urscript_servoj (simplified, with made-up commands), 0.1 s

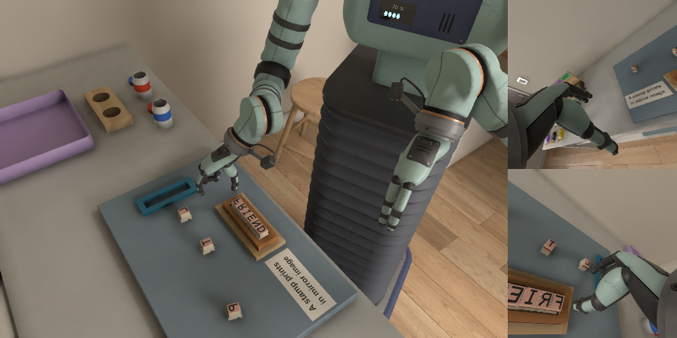R joints 8 14 -19 113 23 -123 107, 406 -247 95, 0 1 -100, 67 -74 0, 39, tips 13 4 105, 13 74 105, 6 36 59. L joints 47 37 -46 132 83 -139 125, 392 100 261, 0 0 -100, -100 0 0, 81, tips 13 10 103, 18 -89 104, 3 -90 105. Torso joints 356. Base. Camera 843 122 735, -59 -37 -71, -53 85 0
right: servoj([0.1400, 0.2386, -0.3266, 1.9668, 0.4069, -2.1513, 1.8646])
right: rq_move(132)
right: set_thumb([0.013, 0.004, 0.105])
right: set_index([0.013, 0.074, 0.105])
right: set_middle([0.006, 0.036, 0.059])
left: servoj([0.8170, 0.6500, -0.8038, 2.3016, 1.4453, -2.4333, 2.1885])
left: rq_move(0)
left: set_thumb([0.013, 0.010, 0.103])
left: set_index([0.018, -0.089, 0.104])
left: set_middle([0.003, -0.090, 0.105])
set_torso([0.356])
set_base([0.000, 0.000, 0.0000])

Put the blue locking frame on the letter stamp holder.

right: servoj([0.2217, 0.1154, -0.1435, 1.8152, 0.3415, -2.3340, 2.1294])
right: rq_move(116)
right: set_thumb([0.013, 0.001, 0.105])
right: set_index([0.013, 0.078, 0.105])
right: set_middle([0.006, 0.036, 0.062])
left: servoj([0.8158, 0.6492, -0.8036, 2.3001, 1.4427, -2.4313, 2.1856])
set_base([0.000, 0.000, 0.0002])
